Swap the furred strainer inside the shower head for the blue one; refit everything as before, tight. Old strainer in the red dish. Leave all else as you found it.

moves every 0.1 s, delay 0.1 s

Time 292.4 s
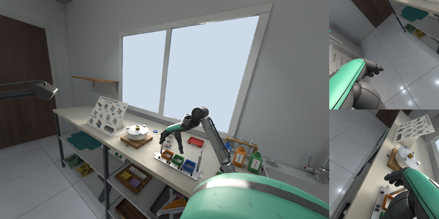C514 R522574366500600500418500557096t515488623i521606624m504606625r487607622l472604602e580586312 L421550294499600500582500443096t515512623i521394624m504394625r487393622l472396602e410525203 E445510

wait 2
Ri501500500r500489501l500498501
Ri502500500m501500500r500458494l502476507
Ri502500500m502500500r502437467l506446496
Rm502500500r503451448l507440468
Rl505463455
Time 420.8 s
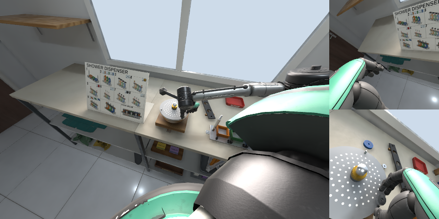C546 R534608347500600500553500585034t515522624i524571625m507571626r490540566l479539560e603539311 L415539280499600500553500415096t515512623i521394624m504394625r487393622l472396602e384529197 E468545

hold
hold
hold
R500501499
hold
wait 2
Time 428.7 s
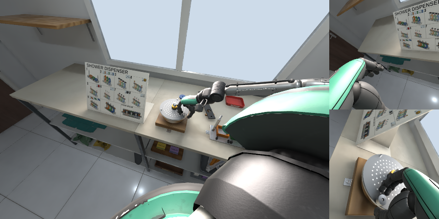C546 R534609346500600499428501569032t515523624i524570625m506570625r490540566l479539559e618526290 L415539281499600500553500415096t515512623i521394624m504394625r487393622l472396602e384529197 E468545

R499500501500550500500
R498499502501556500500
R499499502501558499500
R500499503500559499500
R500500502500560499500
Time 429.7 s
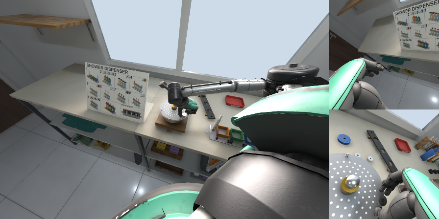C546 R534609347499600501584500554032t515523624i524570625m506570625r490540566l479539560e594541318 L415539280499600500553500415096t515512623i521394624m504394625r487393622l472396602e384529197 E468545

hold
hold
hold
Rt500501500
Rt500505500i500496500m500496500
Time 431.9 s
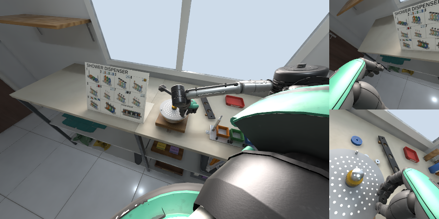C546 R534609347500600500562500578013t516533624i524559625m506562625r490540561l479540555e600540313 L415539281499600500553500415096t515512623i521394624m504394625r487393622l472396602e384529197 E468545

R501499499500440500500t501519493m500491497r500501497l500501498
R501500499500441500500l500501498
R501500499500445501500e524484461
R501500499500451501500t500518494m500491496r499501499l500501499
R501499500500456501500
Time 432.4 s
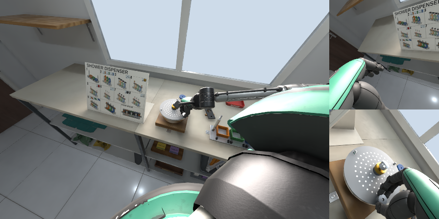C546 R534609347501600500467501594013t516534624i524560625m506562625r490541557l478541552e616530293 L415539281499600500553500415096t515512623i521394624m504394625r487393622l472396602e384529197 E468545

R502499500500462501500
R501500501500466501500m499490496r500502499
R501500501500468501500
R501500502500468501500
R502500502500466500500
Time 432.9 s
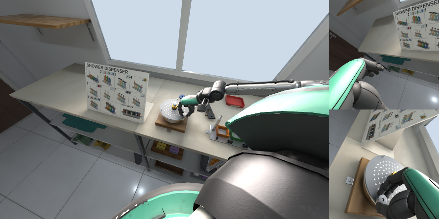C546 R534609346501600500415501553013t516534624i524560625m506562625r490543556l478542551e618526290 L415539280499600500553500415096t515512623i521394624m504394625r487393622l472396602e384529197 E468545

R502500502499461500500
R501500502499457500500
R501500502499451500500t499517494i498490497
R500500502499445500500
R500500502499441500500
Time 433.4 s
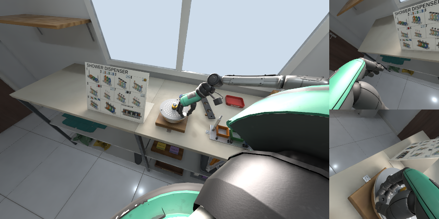C546 R535609347500600501401500486013t516534624i524560625m506563625r490543556l478542551e614531298 L415539281499600500553500415096t515512623i521394624m504394625r487393622l472396602e384529197 E468545

R500500502499441499500
R500500501499441499500
R499500501499441499500e463512532
R499500501499440499500
R499500501499440498500t498518493i499492497
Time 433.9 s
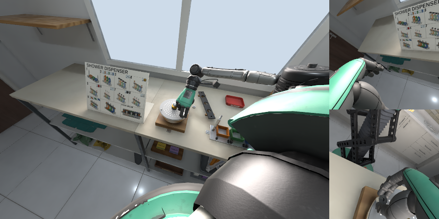C546 R535608347499600500460500409012t516534624i523560625m506562625r490543556l478542551e598540315 L415539280499600500553500415096t515512623i521394624m504394625r487393622l472396602e384529197 E468545

R499500500499441498500
R499500500500444499500
R499500500500461499500
hold
hold
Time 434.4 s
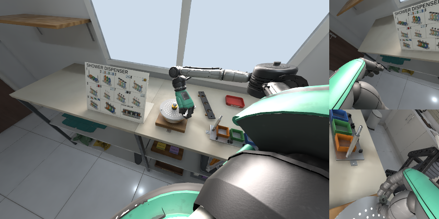C546 R535608347499600500549501413013t514533624i524559625m506562625r490543556l478542551e586542323 L415539280499600500553500415096t515512623i521394624m504394625r487393622l472396602e384529197 E468545

hold
R500500499500501499500t500510497i499496499m500494498
R500500499500504500500t500501500i500499500m500499500
R500500499500511500500t500499500i500501500m500501500
R500500500500520500500t500499500i500502500m500502500e505497498
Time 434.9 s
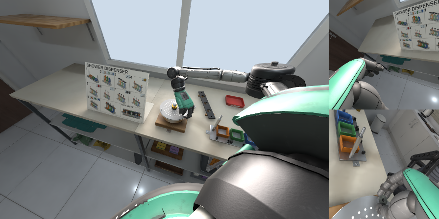C546 R535608347500600500550500413014t514532624i524559625m506563625r490543556l478542551e585543323 L415539280499600500553500415096t515512623i521394624m504394625r487393622l472396602e384529197 E468545

R500500500500535500500t500499500i500503500m500502500
R500500500500549500500t500498500i500503500m500503500
R501500499500557501500t501492500i500509500m500507500r500499502l500499501
R501500499500559501500t501493500i500510500m500505500r500498506l501498505
R501499499501559501500i500506500r500499504l500499504
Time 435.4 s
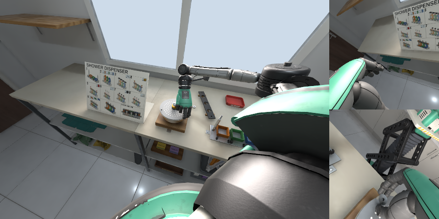C546 R535609347501600500487500401024t514528624i524565625m506568625r490543556l478542551e593541319 L415539280499600500553500415096t515512623i521394624m504394625r487393622l472396602e384529197 E468545

R501499499501559501500r500497504l501498504
R500499500501559501500r500498504l501498503
R500499500500559501500l501499503
R500499499500559501500
R500499499501557501500r500500502
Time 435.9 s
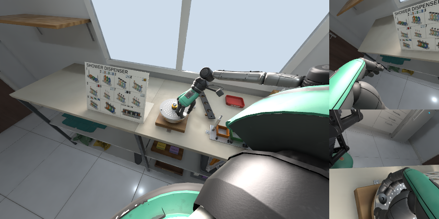C546 R535609347501600500409501459033t515523624i524571625m506570625r490539564l479538558e610534304 L415539280499600500553500415096t515512623i521394624m504394625r487393622l472396602e384529197 E468545

R500499498501550501500l500500501e517486472
R499498499501542501500r500501501
R498498499501537501500r500501501
R499500498500534501500
R498499499500533501500
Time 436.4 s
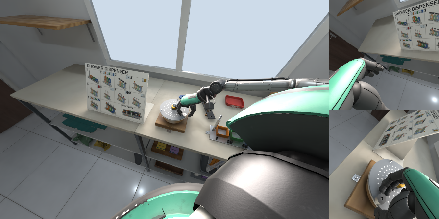C546 R535609347501600500409501541033t515523624i524571625m506570625r490540566l479539559e617527291 L415539281499600500553500415096t515512623i521394624m504394625r487393622l472396602e384529197 E468545

R498500499500534500500e502507496
R498500499500536500500
R499500501500542500500
R500499502500549500500
R499499502501555500500
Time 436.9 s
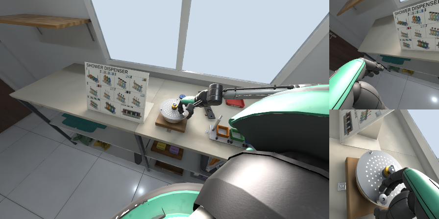C546 R534609346500600499450501586033t515523624i524571625m506570625r490540566l479539559e618529290 L415539280499600500553500415096t515512623i521394624m504394625r487393622l472396602e384529197 E468545

R499499502501558500500
R499500502500560499500
R500500502500560499500e458518548
R500500501500559499500
R500500501500558499500
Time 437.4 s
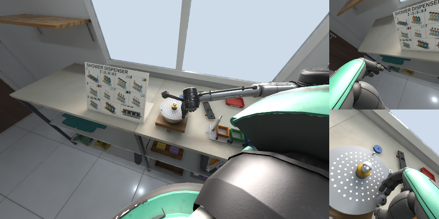C546 R534609347499600500545500589033t515523624i524571625m506570625r490540566l479539559e605537309 L415539280499600500553500415096t515512623i521394624m504394625r487393622l472396602e384529197 E468545

R500501499499543499500e467508524
R499500499499521499500
R500499500499506499500
R501500499
hold
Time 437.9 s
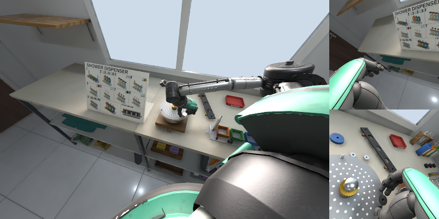C546 R534608347500600501587499550033t515523624i524571625m506570625r490540566l479539559e593540319 L415539280499600500553500415096t515512623i521394624m504394625r487393622l472396602e384529197 E468545

hold
hold
R499500500
hold
hold
Rt500501500m500499500
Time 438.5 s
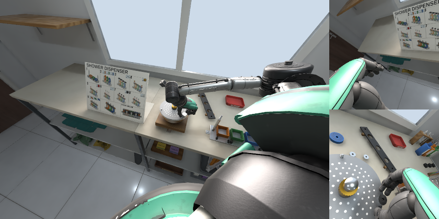C546 R534609347500600501587499549033t515523624i524571625m506570625r490540566l479539559e592540319 L415539280499600500553500415096t515512623i521394624m504394625r487393622l472396602e384529197 E468545

Rt500505500i500496500m500495500
R500500500
Rt500505500i500496500m500495500
Rt500505500i500496500m500495500
Rt500504500i500496500m500495500
Rt500504500i500496500m500499500
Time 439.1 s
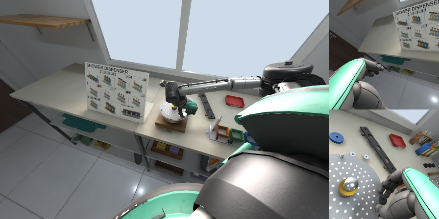C546 R534609347500600501587499549019t515530624i524565625m506564626r490540566l479539559e592540319 L415539280499600500553500415096t515512623i521394624m504394625r487393622l472396602e384529197 E468545

Rt500502500i500496500
Rt500500499i500496500
Ri500496500
Rt500504499i500499500m500498499
Rt501512498i499496499m500494498r500500498l500501499
Rt502518495i498493497m500491496r500500497l501500497
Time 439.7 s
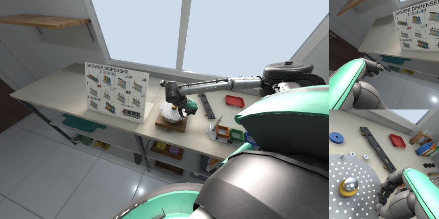C546 R534609347500600500587499549016t515531624i524560626m506563625r490540566l479539559e592540319 L415539280499600500553500415096t515512623i521394624m504394625r487393622l472396602e384529197 E468545

Rt502520493i498491496m500490496r500500497l501501497
Rt502520493i498490496m499489496r500500497
R500500499500494500500m499489496r500500497l501500498
R500500499500485500500t501519493r500500497l500500498
R501500499500470500500i499491497r500500497l500500498
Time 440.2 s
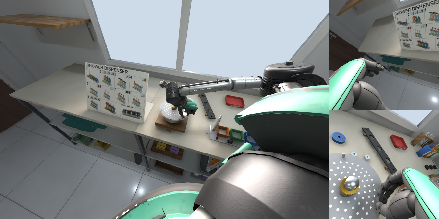C546 R534609347500600501584499554013t516534624i523560625m506562625r490540561l479539555e593540319 L415539280499600500553500415096t515512623i521394624m504394625r487393622l472396602e384529197 E468545

R501500499500455500500
R500499499500445500500m500490496r500501497l500501498
R500499498500441500500
R501500498500440500500
R501500498500441501500r499501499l500501499
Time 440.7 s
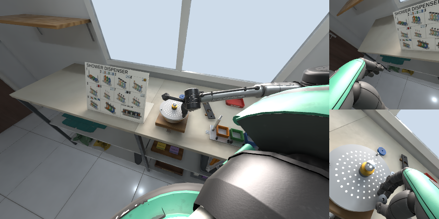C546 R534609347500600500517500599013t516534624i524560625m506562625r490541557l479541552e608536306 L415539280499600500553500415096t515512623i521394624m504394625r487393622l472396602e384529197 E468545

R501499499500445501500
R501499499500451501500
R501500499500456501500t500519493r500501499l500501499
R501500500500461501500
R501499500500465501500e501497498
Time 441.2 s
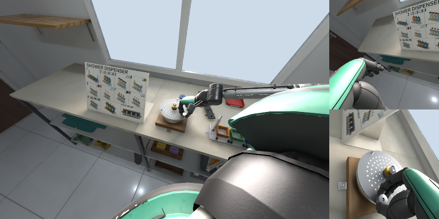C546 R534609346501600500435501576012t515534624i524560625m506563626r490542556l478542551e618528289 L415539280499600500553500415096t515512623i521394624m504394625r487393622l472396602e384529197 E468545

R501499501500467500500
R501500501500467500500
R501500501500464500500
R501500501500460500500
R501500501500455500500
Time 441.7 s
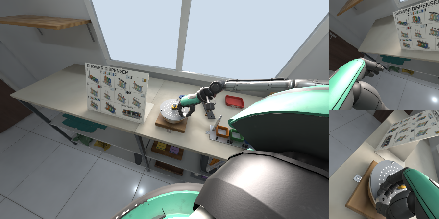C546 R534609347500600500403500525013t516534624i524560625m506563626r490542556l478542551e617529292 L415540281499600500553500415096t515512623i521394624m504394625r487393622l472396602e384529197 E468545

R501500501500449500500
R500500501500443500500
R500500501499441499500
R500500501499440499500
R500500501500440499500
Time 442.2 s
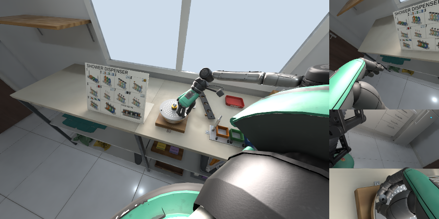C546 R534609347499600500421499438013t516534624i524560625m506562626r490542556l478542551e608535306 L415539281499600500553500415096t515512623i521394624m504394625r487393622l472396602e384529197 E468545

R500500500500440499500
R499500500500441498500e463509528
R499500500500441498500
R499499500500440498500
R500499500500444498500t499520493i498492498r500501500e476501514
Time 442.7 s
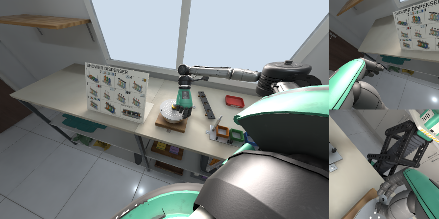C546 R534609347498600500511500401013t516533624i524559625m506562625r490542556l478542551e591540320 L415539280499600500553500415096t515512623i521394624m504394625r487393622l472396602e384529197 E468545

R500499500500463498500
R500499499
hold
hold
hold
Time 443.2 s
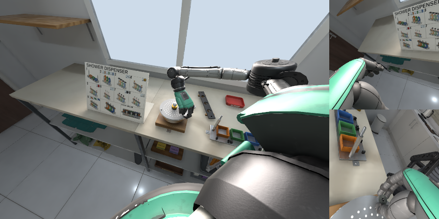C546 R534608347499600499552500414013t516533624i524559625m506562625r490543556l478542551e585540323 L415539280499600500553500415096t515512623i521394624m504394625r487393622l472396602e384529197 E468545

R500500499501501499500t499510497i499496499m500495498
R500500499501504499500t500501500i500501500m500499500
R500500499501511499500t500499500m500501500
R500500499500520500500t500499500i500502500m500502500
R501500500500535500500t500499500i500502500m500502500
R501500500500549500500t500498500i500503500m500503500
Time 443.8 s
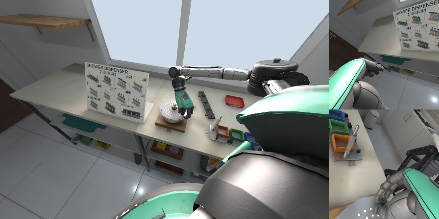C546 R534608347500600500539500408017t516530625i524561626m506563626r490543556l478542551e586541323 L415539280499600500553500415096t515512623i521394624m504394625r487393622l472396602e384529197 E468545

R502500500500557500500t500492500i500509500m500507500r500498503l501498502
R502500499500558500500t499492500r500499503l500499502
R501499499501558500500t499495500i500505500r500498507l500499504
R501499499501559500500t500499500l500499503
R500499500501559501500r500500504l501498504
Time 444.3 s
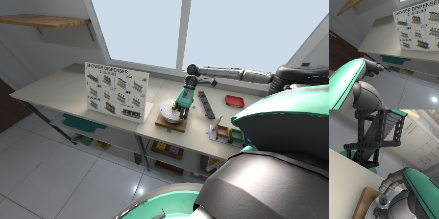C546 R534609347500600500450500413033t515522625i524570626m506570626r490541560l478541553e599539314 L415539280499600500553500415096t515512623i521394624m504394625r487393622l472396602e384529197 E468545

R501500499500559501500r500500502l501498503
R500500499500559501500r500500502l501499504
R500499499501557501500l500500502e525484464
R499499499501551501500r500499501
R499499499501544501500l500500501
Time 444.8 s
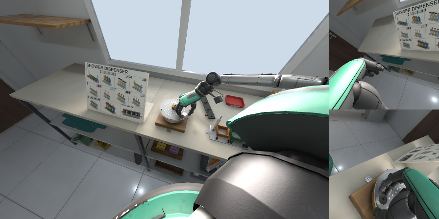C546 R535609347501600499400501497033t515523625i524570626m506571626r490541565l479539559e614530297 L415539280499600500553500415096t515512623i521394624m504394625r487393622l472396602e384529197 E468545

R499499499500538501500
R498499499500535501500
R498499499500535501500e504502492
R499499499500536500500
R499499500500539500500e501514500
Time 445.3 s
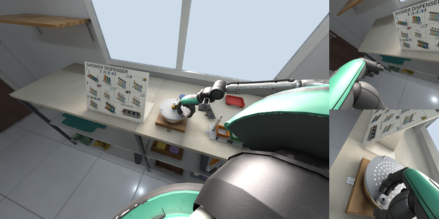C546 R534609346500600499421501561033t515523625i524570626m506571626r490540566l479539560e618527289 L415539280499600500553500415096t515512623i521394624m504394625r487393622l472396602e384529197 E468545

R499501500500545500500
R498499502501551500500
R499499502500556500500
R499500502500558499500
R500500502500559499500
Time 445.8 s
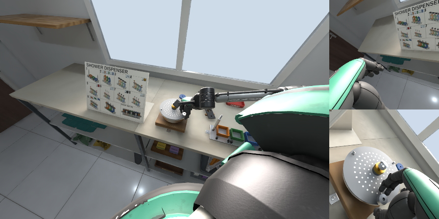C546 R534608346499600500489500599033t515523625i524570626m506571626r490540566l479539560e615533296 L415539280499600500553500415096t515512623i521394624m504394625r487393622l472396602e384529197 E468545

R500500502500559499500e456509549
R501500501500559499500
R501499501499557498500
R500501499499539498500
R500500499499517499500
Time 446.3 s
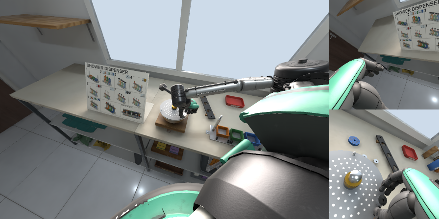C546 R534609347499600501578500562033t515523625i524570626m506571626r490540566l479539560e595538317 L415539281499600500553500415096t515512623i521394624m504394625r487393622l472396602e384529197 E468545

hold
R501500499
hold
Rt500506500i500494500m500494500
hold
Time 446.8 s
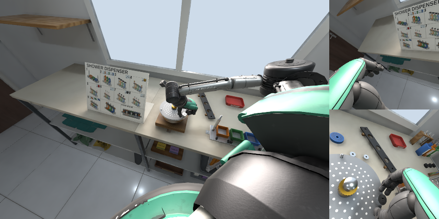C546 R534609347500600501587500550033t515523625i524570626m506571626r490540566l479539560e592539320 L415539281499600500553500415096t515512623i521394624m504394625r487393622l472396602e384529197 E468545

Rt500506500i500494500m500494500
Rt500506500i500494500m500494500
Rt500505500i500494500m500494500
Rt500506499i500493499m500499499
Rt500504499i500497499m500497499
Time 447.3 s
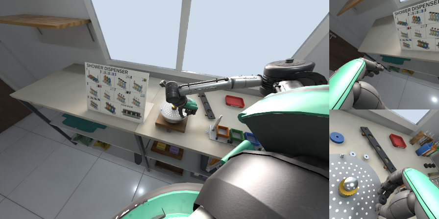C546 R534609347500600500587500550016t516531625i524561626m506563626r490540566l479539560e592539319 L415539280499600500553500415096t515512623i521394624m504394625r487393622l472396602e384529197 E468545

Rt500511496i499495498m500494497r500501498l500501498
Rt501515495i498493498m500491497r500500497l501500497
Ri498493497r500500497l501501497
R500499500500497500500i498492498r500500497l501501497
R500499500500489500500r500500497
R500499499500475500500r500500497l500500498
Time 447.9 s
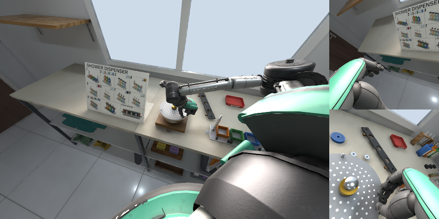C546 R534609347500600500585500552014t516533624i523560626m506562626r490540562l479540556e592539319 L415539280499600500553500415096t515512623i521394624m504394625r487393622l472396602e384529197 E468545

R500500499500459500500i499493497r500500497l500500498
R500500499500447500500
R500499498500442500500t501516495i499492497m500491496r500501497l500501498
R500499498500441500500t501518494i499491497m500490496l500501498
R500499498500441501500t501520493i498490497m499489495
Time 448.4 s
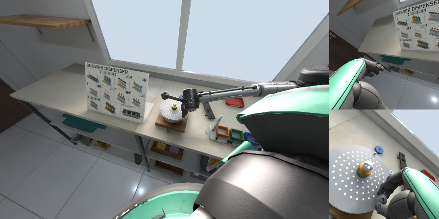C546 R534609347500600500522500597013t516533624i524560625m506562626r490541558l479541553e606536307 L415539281499600500553500415096t515512623i521394624m504394625r487393622l472396602e384529197 E468545

R500499498500444501500r499501499l500501499e528489456
R500499498500450501500l500501499
R500499499500455501500r500502499
R501499499500459501500
R501499500500463501500
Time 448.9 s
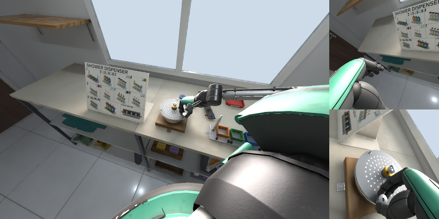C546 R534609346501600500438500578013t516533624i523560626m505562626r490542556l478542551e618530289 L415539280499600500553500415096t515512623i521394624m504394625r487393622l472396602e384529197 E468545

R501499500500465500500
R501499501500465500500
R501500501499463500500
R501500501499459500500
R501500501499455500500
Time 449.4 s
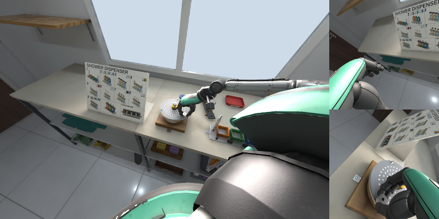C546 R534609347500600500403500526013t516533624i523560626m505561626r490543556l478542551e618529291 L415539281499600500553500415096t515512623i521394624m504394625r487393622l472396602e384529197 E468545

R501500501499449500500
R501500501499445500500t499519493i499489496
R501500500499442499500
R500500500499441499500
R500500501499440499500e463509537
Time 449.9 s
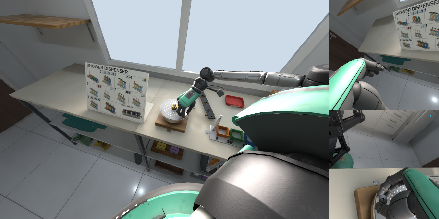C546 R535608347500600500420500439012t516533624i524559625m505562626r490543556l478542551e608535305 L415539280499600500553500415096t515512623i521394624m504394625r487393622l472396602e384529197 E468545

R500499501499441499500
R500499501500441499500
R500499500500441498500
R500499500500441498500
R500499500500443498500e474500515
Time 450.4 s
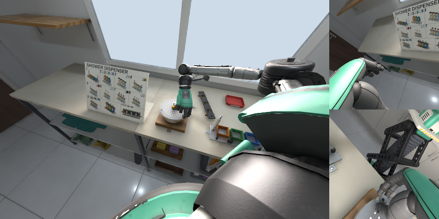C546 R535608347499600500510500400013t515533624i524559625m505561625r490543556l478542551e591538320 L415539280499600500553500415096t515512623i521394624m504394625r487393622l472396602e384529197 E468545

R499499500499461499500
R500499500500483499500t500517494i498493497m500491496
Rt500515495i498494498m500492497
Rt499514495m500493497
Ri499494498
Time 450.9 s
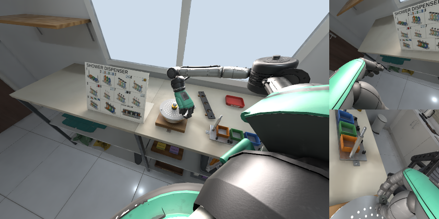C546 R534608347500600500552500415013t515532624i523559625m505561625r490543556l478542551e585539324 L415539280499600500553500415096t515512623i521394624m504394625r487393622l472396602e384529197 E468545

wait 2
R500499499
R500498499
hold
Rt500516495
Rt501518495i499493498m500492497
Rt501520493i499492497m500491496
Rt500511497i499495499m500495498
R500499499500502500500t500501500i499500500m500499500
R500499499500507500500t500499500i500501500m500501500
R501499499500514500500t500498500i500502500m500502500
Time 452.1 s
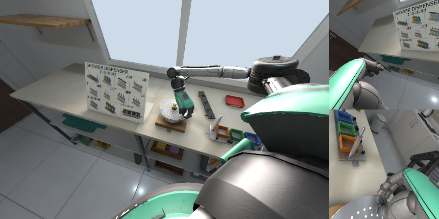C546 R534608347500600500550500413015t515531625i524560626m506562626r490543556l478542551e585539324 L415539280499600500553500415096t515512623i521394624m504394625r487393622l472396602e384529197 E468545

R501499499500525500500t500498499i500502499m500502499
R501500499500541500500i500503500m500503500
R501501499500553501500t500493500i500509500m500507500r500499502l500499501
R501500500500557501500t500494500r500498506l501498505
R501500500500558501500t500496500r500499505l500499504
